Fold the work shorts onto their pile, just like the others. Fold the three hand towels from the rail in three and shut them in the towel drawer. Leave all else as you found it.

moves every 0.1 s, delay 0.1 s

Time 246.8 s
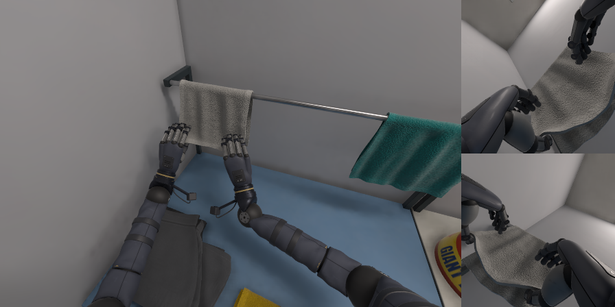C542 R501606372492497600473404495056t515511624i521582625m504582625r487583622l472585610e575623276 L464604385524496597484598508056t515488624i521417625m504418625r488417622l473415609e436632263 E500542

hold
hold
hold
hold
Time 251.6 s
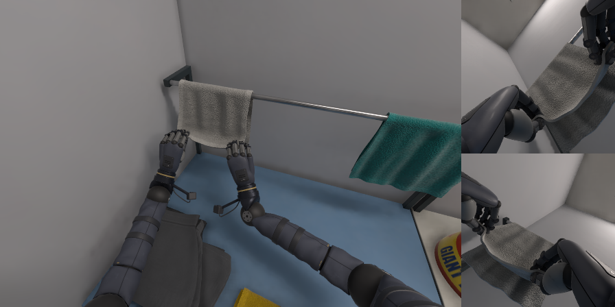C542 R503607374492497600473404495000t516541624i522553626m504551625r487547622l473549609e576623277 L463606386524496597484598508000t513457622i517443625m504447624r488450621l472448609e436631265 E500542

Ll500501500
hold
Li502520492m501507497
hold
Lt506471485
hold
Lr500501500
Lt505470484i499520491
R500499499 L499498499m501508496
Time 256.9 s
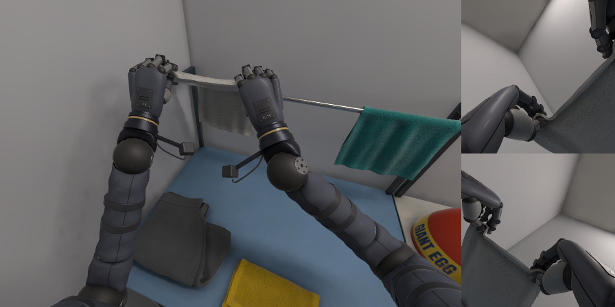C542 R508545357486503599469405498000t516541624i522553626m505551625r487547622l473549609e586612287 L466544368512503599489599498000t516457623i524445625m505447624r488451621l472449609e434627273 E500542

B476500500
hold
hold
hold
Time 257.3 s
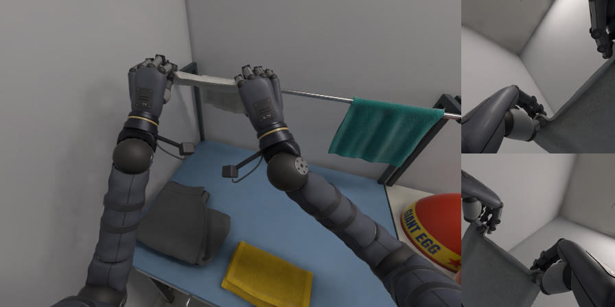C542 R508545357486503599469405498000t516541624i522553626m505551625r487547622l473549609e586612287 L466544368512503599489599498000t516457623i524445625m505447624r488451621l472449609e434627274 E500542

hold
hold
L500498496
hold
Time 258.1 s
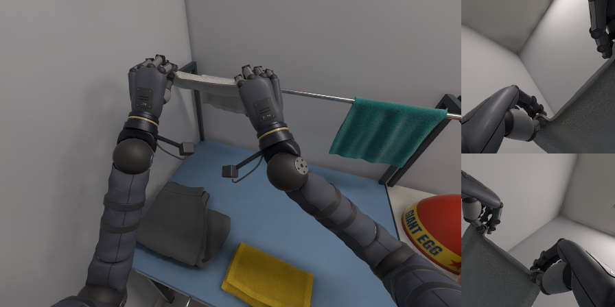C542 R508546356486503599469405499000t516541624i522553626m505551625r487547622l473549609e586612285 L466545368512504599489599497000t516457623i524445625m505447624r488451621l472449609e434627272 E500542

hold
hold
hold
hold
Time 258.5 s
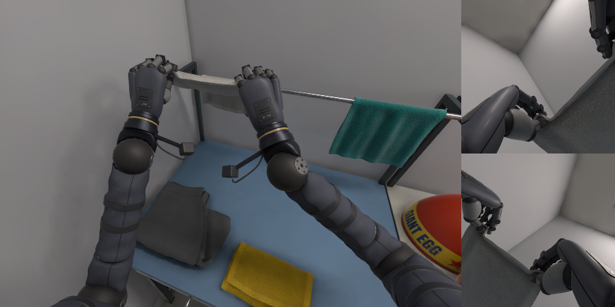C542 R508545357486503599469405499000t516541624i522553626m505551625r487547622l473549609e586612286 L466544368512504599489599498000t516457623i524445625m505447624r488451621l472449609e434627272 E500542

hold
R502494499 L502493498
R505487499499501500500 L505487497500500501500
R508481499499501501500 L508481496499501502500
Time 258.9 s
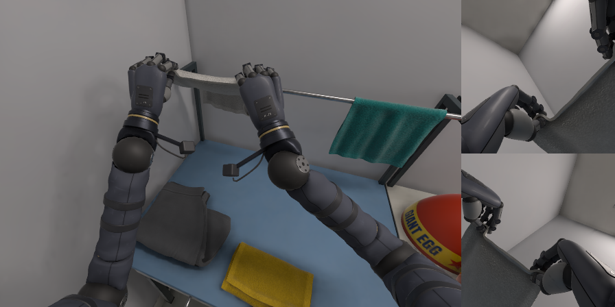C542 R509545357486503599469405499000t516541624i522553626m505551625r487547622l473549609e587611286 L466543368512504599489599498000t516457623i524445625m505447624r488451621l472449609e435626273 E500542

R510476498499501501500 L509477496499501502500
R510475498 L509475495500501502500
R510475498499501501500 L510475494500501502500e492483520
R510475498499502501500 L510475495499501502500e488480521
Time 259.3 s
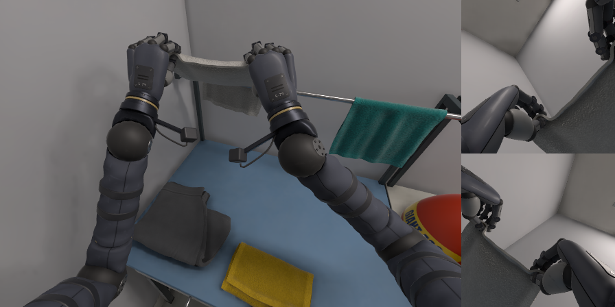C542 R513534356487505599470405501000t516541624i522553626m505551625r487547622l473549609e589604291 L470533366513505599486599497000t516457623i524445625m505447624r488451621l472449609e433621281 E500542

R510475498 L509475495e491479521
R510475498500502501500 L509475495500501501500e497481520
R510475498499502501500 L509476495500502502500e500481519
R508479499 L508479496e500483516
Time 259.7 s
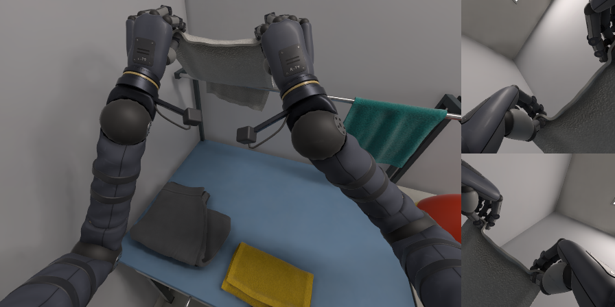C542 R518523355490506599471404503000t516541624i522553626m505551625r487547622l473549609e591596296 L475522364514506599484599497000t516457623i524445625m505447624r488451621l472449609e430612290 E500542

R506484499 L506484497500501501500e495484512
R504492499 L503492498e494490506
R501497499
hold
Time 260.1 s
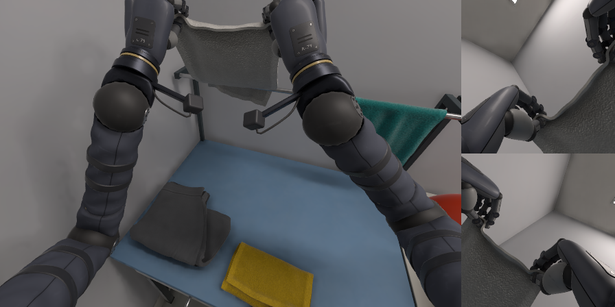C542 R520517355490507599471404504000t516541624i522553626m505551625r487547622l473549609e592590298 L477516363515507599482598496000t516457623i524445625m505447624r488451621l472449609e428606295 E500542

hold
hold
hold
L500499499
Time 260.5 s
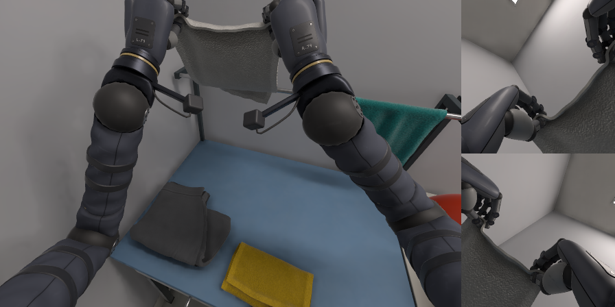C542 R520517355490506599471404503000t516541624i522553626m505551625r487547622l473549609e592590298 L477516363515506599482598496000t516457623i524445625m505447624r488451621l472449609e428606295 E500542

hold
hold
R500500500 L500500500
hold
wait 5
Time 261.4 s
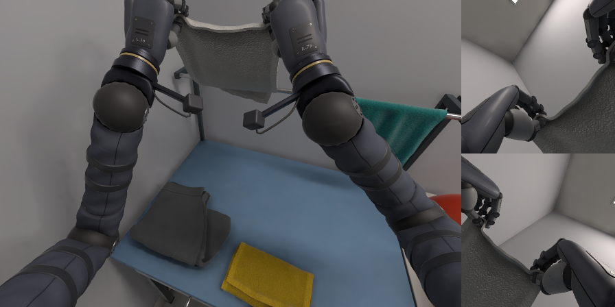C542 R520517355490506599471404503000t516541624i522553626m505551625r487547622l473549609e592590298 L477516363515506599482598497000t516457623i524445625m505447624r488451621l472449609e428606295 E500542

R502492500 L502492499500500501500
R504484500500501500500 L503484498
R505479499e502480508 L505479497500500501500
R506475499e503478508 L506476497
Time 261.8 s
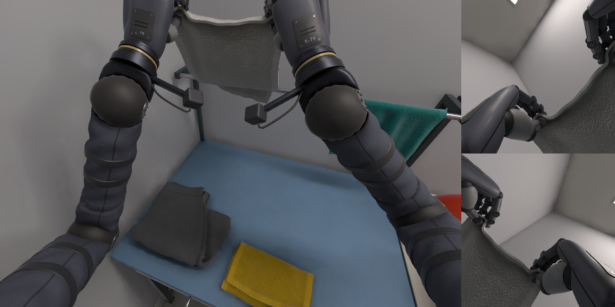C542 R521514355491506599471404504000t516541624i522553626m505551625r487547622l473549609e592588299 L477513363515506599481598497000t516457623i524445625m505447624r488451621l472449609e429603297 E500542

R507473500e503478507 L506473497500501501500
R507473500e502478506 L506473497
R507474499500501500500e502478506 L506474497500501501500e497472513
R506475499e501479505 L506474497e490468513
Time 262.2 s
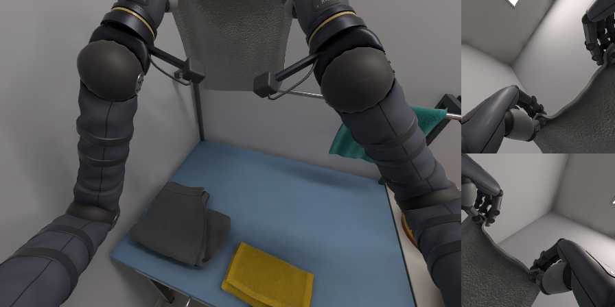C542 R524503355491507599472404504000t516541624i522553626m505551625r487547622l473549609e594578303 L480502361516507598480598497000t516457623i524445625m505447624r488451621l472449609e430593304 E500542

R505478500e501482504 L504477497500500501500
R504482500e500486503 L503482497
R503490499e501492501 L502490499
hold
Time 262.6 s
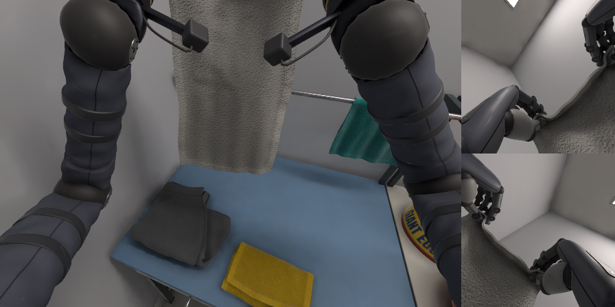C542 R526493355492507599471404504000t516541624i522553626m505551625r487547622l473549609e594570305 L482492360516507598479598497000t516457623i524445625m505447624r488451621l472449609e428581308 E500542

R500500500
hold
R499500500
hold
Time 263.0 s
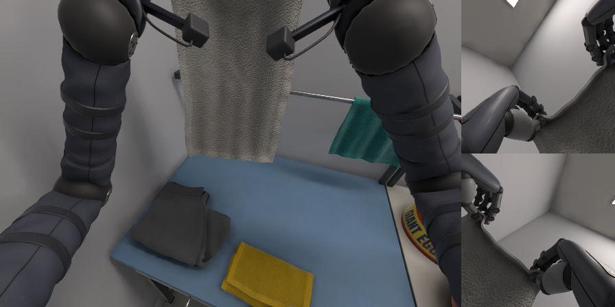C542 R526492355492507599472404504000t516541624i522553626m505551625r487547622l473549609e594569304 L482491360517507598479598497000t516457623i524445625m505447624r488451621l472449609e428581309 E500542

hold
hold
hold
hold
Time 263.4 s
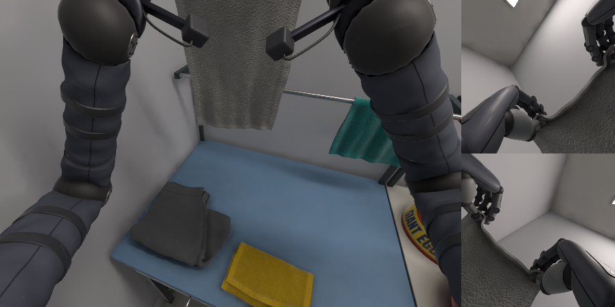C542 R526492355492507599472404504000t516541624i522553626m505551625r487547622l473549609e594569305 L482491360517507598479598497000t516457623i524445625m505447624r488451621l472449609e428581309 E500542

hold
hold
hold
hold
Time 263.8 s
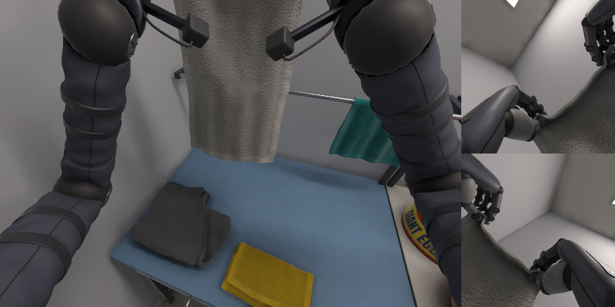C542 R526492355492507599472404504000t516541624i522553626m505551625r487547622l473549609e594569305 L482491360517507598479598497000t516457623i524445625m505447624r488451621l472449609e428581309 E500542

B500500495
B500500482
L502500499 B500500464
R504500499 B500500449
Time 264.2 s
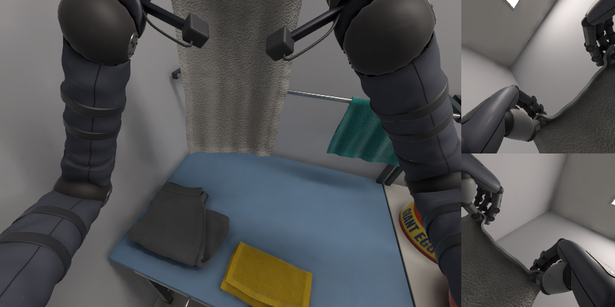C542 R526492355492507599471404504000t516541624i522553626m505551625r487547622l473549609e595569304 L482491360517507598479598497000t516457623i524445625m505447624r488451621l472449609e429581308 E500542

B500500439
L504499500 B500500435
Ll500501500 B500500436
B500500443
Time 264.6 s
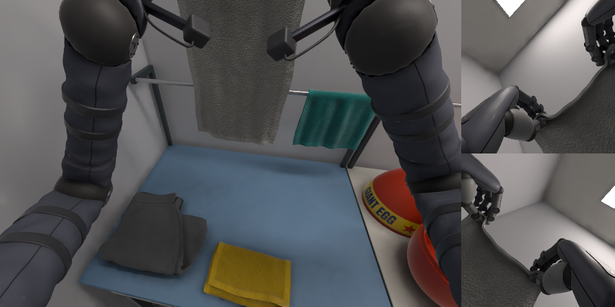C542 R527492355492507599472404504000t516541624i522553626m505551625r487547622l473549609e597570302 L483491360517507598479598497000t516457623i524445625m505447624r488451621l472449609e431581310 E500542

B500500454
L498500499 B500500470
B500500487
R497500501 L496500500
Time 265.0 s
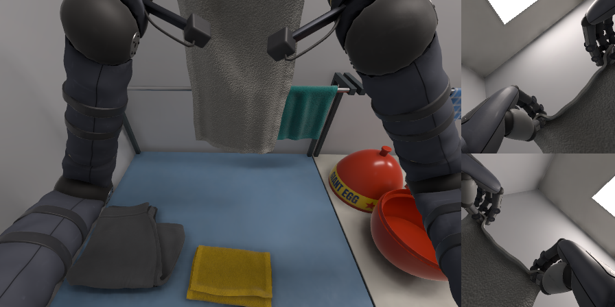C542 R527492355492507599472404504000t516541624i522553626m505551625r487547622l473549609e594570304 L483491360516507598479598497000t516457623i524445625m505447624r488451621l472450609e428581309 E500542

hold
R497499500
hold
hold
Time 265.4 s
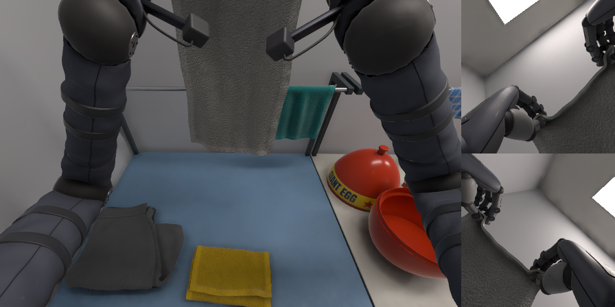C542 R526492355492507599471404504000t516541624i522553626m505551625r487547622l473549609e595569304 L482491360517507598479598497000t516457623i524445625m505447624r488451621l472450609e429581309 E500542

hold
hold
hold
hold
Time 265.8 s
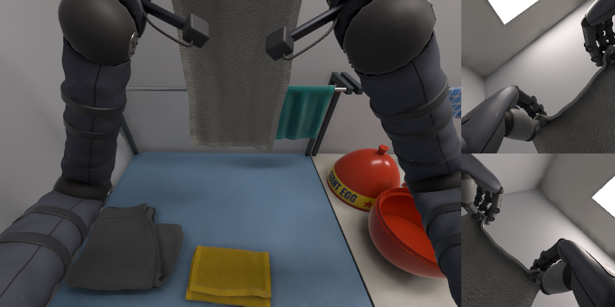C542 R526492355492507599472404504000t516541624i522553626m505551625r487547622l473549609e594569305 L482491360517507598479598497000t516457623i524445625m505447624r488451621l472450609e428581309 E500542

hold
hold
hold
hold
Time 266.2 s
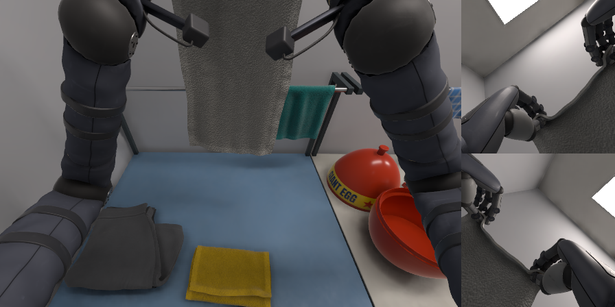C542 R526492355492507599472404504000t516541624i522553626m505551625r487547622l473549609e594569305 L482491360517507598479598497000t516457623i524445625m505447624r488451621l472450609e428581309 E500542

hold
hold
hold
hold
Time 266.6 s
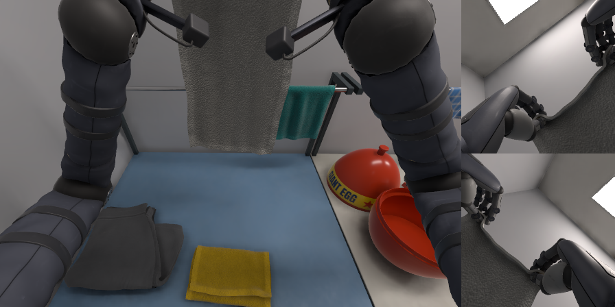C542 R526492355492507599472404504000t516541624i522553626m505551625r487547622l473549609e594569305 L482491360517507598479598497000t516457623i524445625m505447624r488451621l472450609e429581309 E500542

hold
hold
hold
hold
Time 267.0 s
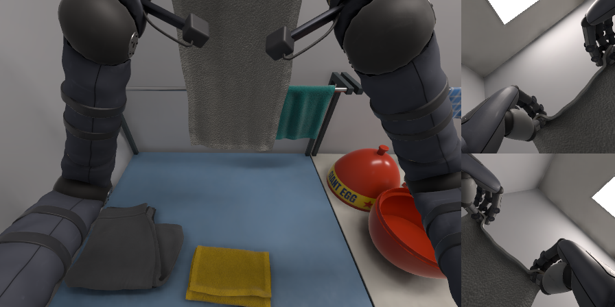C542 R526492355492507599472404504000t516541624i522553626m505551625r487547622l473549609e594569305 L482491360517507598479598497000t516457623i524445625m505447624r488451621l472450609e429581309 E500542

hold
hold
hold
hold
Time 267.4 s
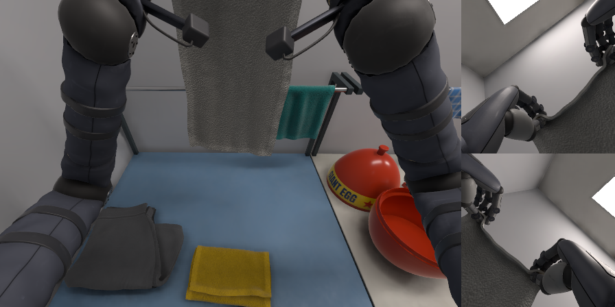C542 R526492355492507599472404504000t516541624i522553626m505551625r487547622l473549609e594569305 L482491360517507598479598497000t516457623i524445625m505447624r488451621l472450609e429581309 E500542

hold
hold
hold
hold
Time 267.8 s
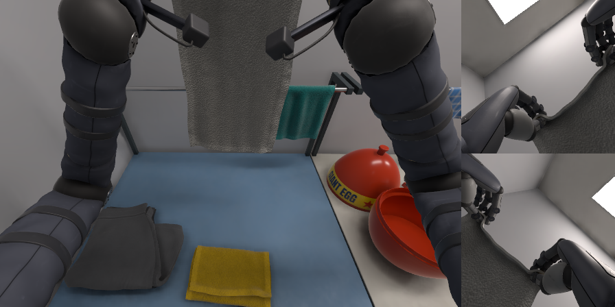C542 R526492355492507599472404504000t516541624i522553626m505551625r487547622l473549609e594569305 L482491360517507598479598497000t516457623i524445625m505447624r488451621l472450609e429581309 E500542

hold
hold
hold
hold
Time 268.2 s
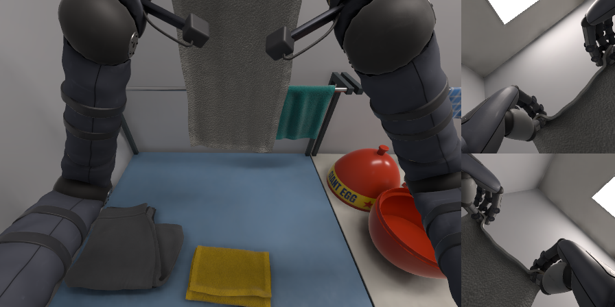C542 R526492355492507599472404504000t516541624i522553626m505551625r487547622l473549609e594569305 L482491360517507598479598497000t516457623i524445625m505447624r488451621l472450609e429581309 E500542

hold
hold
hold
hold
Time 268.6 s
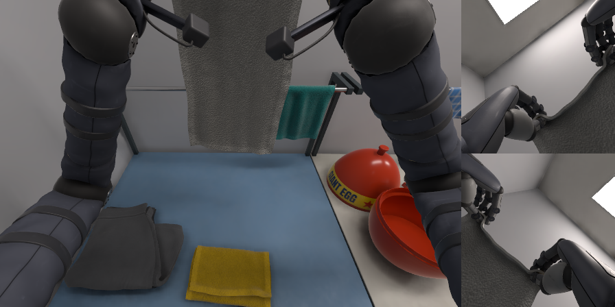C542 R526492355492507599472404504000t516541624i522553626m505551625r487547622l473549609e594569305 L482491360517507598479598497000t516457623i524445625m505447624r488451621l472450609e429581309 E500542

hold
hold
hold
hold
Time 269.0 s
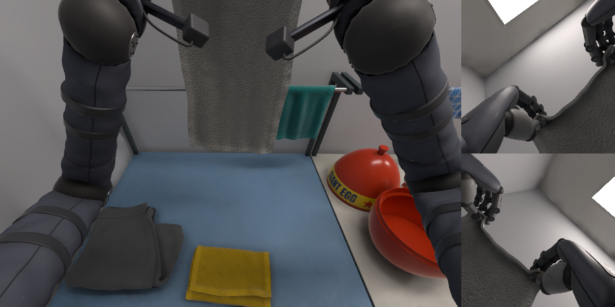C542 R526492355492507599472404504000t516541624i522553626m505551625r487547622l473549609e594569305 L482491360517507598479598497000t516457623i524445625m505447624r488451621l472450609e429581309 E500542

hold
hold
R500503502 L500503501
R500506503 L500506503
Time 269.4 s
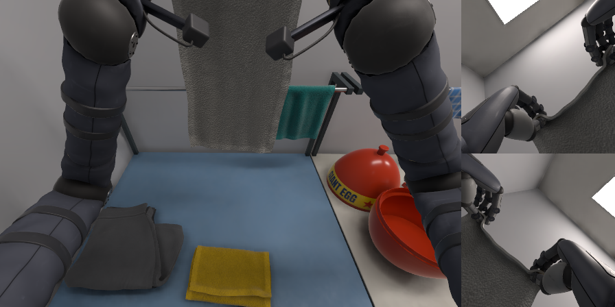C542 R526492355492507599472404504000t516541624i522553626m505551625r487547622l473549609e594569305 L482491360517507598479598497000t516457623i524445625m505447624r488451621l472450609e429581309 E500542

R500509505499500500500 L499509504
R499510506 L499510505499500501500
R499510506 L499511505
R499511506499500500500 L499512505
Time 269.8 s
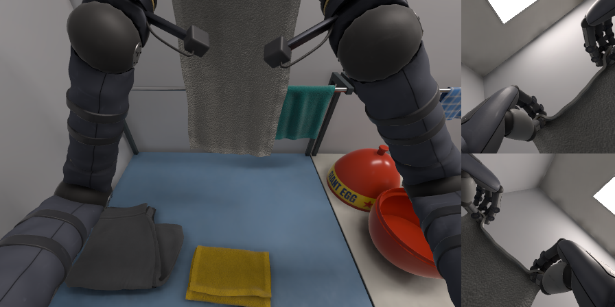C542 R526496357492507599471404505000t516541624i522553626m505551625r487547622l473549609e594572304 L482495362517508598478598496000t516457623i524445625m505447624r488451621l472450609e428584307 E500542

R500513507 L499514506499500501500
R500515508499500500500 L499515507
R500516509 L500516508499500501500
R499517510499499500500 L500518509499501501500
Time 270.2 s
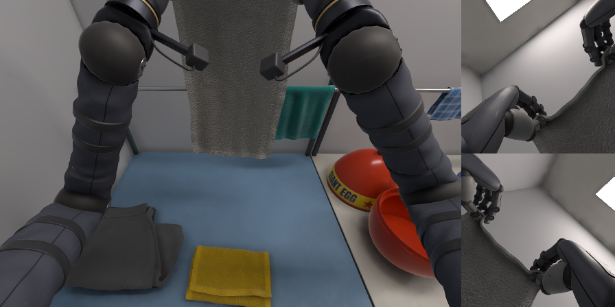C542 R526502361492509599471404506000t516541624i522553626m505551625r487547622l473549609e594577303 L482501365516509598477597495000t516457623i524445625m505447624r488451621l472450609e427588305 E500542

R499518511 L499519509499501501500
R500519511499500500500 L498520509499500501500
R499521512498500500500 L499521510499500501500
R499522512e501512494 L499522511499500501500
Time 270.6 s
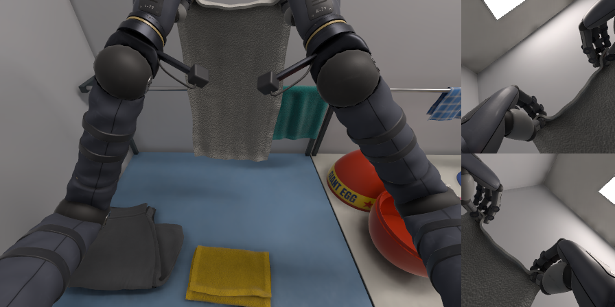C542 R526510365491510599471404507000t516541624i522553626m505551625r487547622l473549609e594583301 L482509369517511598476597494000t516457623i524445625m505447624r488451621l472450609e425594302 E500542

R499523513499500500500 L499524512499500501500
R500524514498500500500 L499524512499500502500
R499524513 L499524512498500502500
R499523513499499500500 L498524512
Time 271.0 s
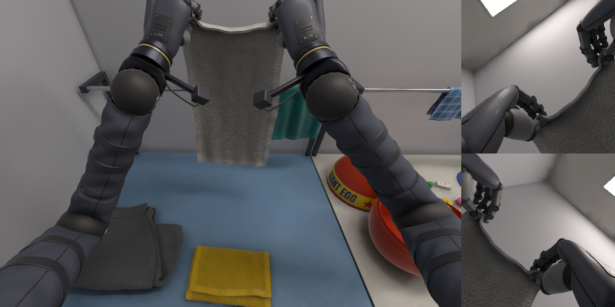C542 R525519371491512599471405509000t516541624i522553626m505551625r487547622l473549609e594589298 L481519374517512598474596492000t516457623i524445625m505447624r488451621l472450609e424600298 E500542

R499523513498499500500 L499524512499501501500
R500523513 L499523512499501501500
R499524513499500500500 L499523512498500501500
R499524513498500500500 L499524512498500501500
